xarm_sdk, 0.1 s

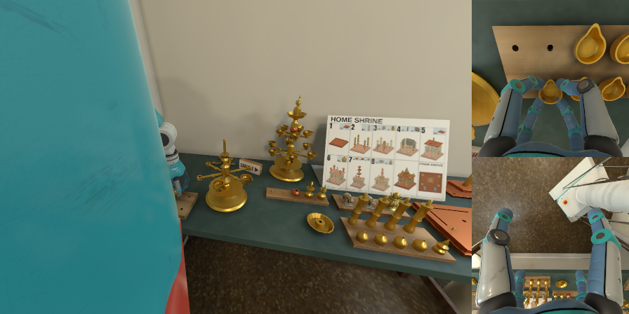R 276 -151 251, 0 0 -100, -8 100 0, 126, tips 0 -73 123, 72 0 123, 0 72 123, -72 0 123. L 158 576 40, 0 0 -100, -100 -8 0, 27, tips 0 20 123, 20 0 123, 0 -20 123, -20 0 123. Base. Head 60 28. Camera 121 79 421, 44 76 -47, 87 -50 0
right.set_servo_cartesian([275.6, -150.6, 251.2, -179.9, 0.2, -175.2])
right.set_gripper_position(850)
right.move_thumb(0.0, -72.6, 123.2)
right.move_index(72.4, 0.0, 123.3)
right.move_middle(0.0, 72.4, 123.3)
right.move_ring(-72.4, 0.0, 123.3)
left.set_servo_cartesian([158.1, 575.8, 40.0, -179.8, 0.1, -85.6])
left.set_gripper_position(181)
left.move_thumb(0.0, 20.5, 122.9)
left.move_index(20.2, 0.0, 122.5)
left.move_middle(0.0, -19.8, 123.2)
left.move_ring(-20.3, 0.0, 122.8)
base.move(0.0, 0.0, 0.0)
head.move(60.1, 28.2)

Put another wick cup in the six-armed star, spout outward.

right.set_servo_cartesian([275.6, -150.7, 251.2, -179.9, 0.1, -175.2])
left.set_servo_cartesian([158.0, 575.0, 65.9, -179.8, 0.1, -87.6])
left.set_gripper_position(82)
left.move_thumb(0.0, 11.6, 119.3)
left.move_index(8.4, 0.0, 117.3)
left.move_middle(0.0, -5.9, 117.5)
left.move_ring(-7.4, 0.0, 117.6)
base.move(0.2, 0.0, 0.0)
